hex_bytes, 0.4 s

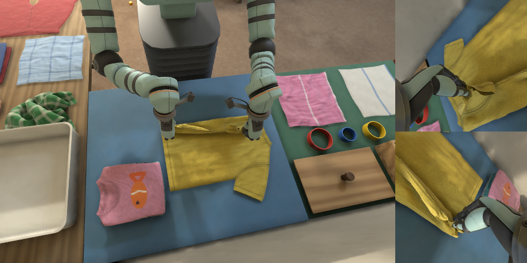R -61 643 272, -7 92 38, 1 38 -93, 0, tips 13 33 105, 19 42 105, 4 40 105. L 196 608 262, -6 92 38, -31 -38 87, 0, tips 12 -34 106, 18 -44 106, 3 -40 106. Base. Camera 681, 5 92 38, 100 -6 0

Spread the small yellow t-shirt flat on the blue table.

80C85B8308627F390DFFF8008008008008008008008008008316DD8AD79A7F778CFFF800800800800800800800800800800800800
